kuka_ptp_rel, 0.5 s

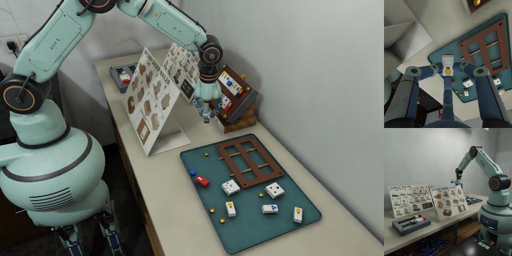R joints 100 40 88 5 53 44, -104 -555 178, -1 1 -100, -84 -54 0, 20, tips 0 -19 146, 16 9 145, -15 8 145. Torso joints 317. Base. Camera -855 -244 792, 73 -25 -64, -32 -95 0

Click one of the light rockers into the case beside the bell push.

PTP_REL {A1 -14.06, A2 -2.99, A3 -1.66, A4 0.13, A5 3.44, A6 -18.37}
GRIP(5.8)
SET_index({index_x 0.3, index_y -1.5, index_z 0.0})
